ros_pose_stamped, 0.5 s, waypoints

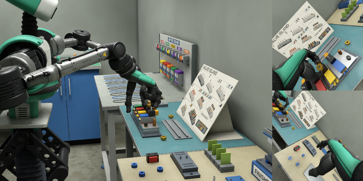R 399 -304 255, 1 -1 -100, 94 35 1, 82, tips 15 -2 124, 24 95 126, 7 95 125, -10 40 66, -21 39 59. L 520 180 115, 0 1 -100, -96 27 0, 29, tips 14 -25 124, 23 -69 125, 7 -69 125, -10 -40 66, -22 -39 59. Base. Camera 218 -1355 582, 15 96 -25, 99 -16 -2
right_pose: {position: {x: 0.3986, y: -0.3042, z: 0.2552}, orientation: {x: 0.570, y: 0.822, z: 0.000, w: 0.006}}
right_gripper: {position: 0.0824}
right_thumb: {thumb_x: 0.0152, thumb_y: -0.0022, thumb_z: 0.1245}
right_index: {index_x: 0.0238, index_y: 0.0952, index_z: 0.1257}
right_middle: {middle_x: 0.0066, middle_y: 0.0954, middle_z: 0.1251}
right_ring: {ring_x: -0.0098, ring_y: 0.0405, ring_z: 0.0661}
right_little: {little_x: -0.0212, little_y: 0.0387, little_z: 0.0595}
left_pose: {position: {x: 0.5197, y: 0.1803, z: 0.1147}, orientation: {x: -0.605, y: 0.796, z: 0.004, w: 0.002}}
left_gripper: {position: 0.0292}
left_thumb: {thumb_x: 0.0144, thumb_y: -0.0246, thumb_z: 0.1241}
left_index: {index_x: 0.0235, index_y: -0.0687, index_z: 0.1253}
left_middle: {middle_x: 0.0065, middle_y: -0.0689, middle_z: 0.1253}
left_ring: {ring_x: -0.0100, ring_y: -0.0402, ring_z: 0.0657}
left_little: {little_x: -0.0215, little_y: -0.0392, little_z: 0.0594}
base: {forward: 0.0000, left: 0.0000, turn_left: 0.000}

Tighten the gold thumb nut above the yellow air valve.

right_pose: {position: {x: 0.3986, y: -0.3046, z: 0.2541}, orientation: {x: 0.570, y: 0.822, z: 0.000, w: 0.006}}
right_gripper: {position: 0.0828}
right_thumb: {thumb_x: 0.0153, thumb_y: -0.0029, thumb_z: 0.1245}
right_index: {index_x: 0.0238, index_y: 0.0953, index_z: 0.1257}
right_middle: {middle_x: 0.0066, middle_y: 0.0952, middle_z: 0.1251}
right_little: {little_x: -0.0210, little_y: 0.0386, little_z: 0.0595}
left_pose: {position: {x: 0.5186, y: 0.1808, z: 0.1140}, orientation: {x: -0.915, y: 0.403, z: -0.001, w: 0.002}}
left_gripper: {position: 0.0291}
left_thumb: {thumb_x: 0.0150, thumb_y: -0.0241, thumb_z: 0.1241}
left_index: {index_x: 0.0234, index_y: -0.0692, index_z: 0.1248}
left_middle: {middle_x: 0.0061, middle_y: -0.0697, middle_z: 0.1249}
left_ring: {ring_x: -0.0100, ring_y: -0.0404, ring_z: 0.0663}
left_little: {little_x: -0.0209, little_y: -0.0389, little_z: 0.0586}
base: {forward: 0.0000, left: 0.0001, turn_left: 0.000}
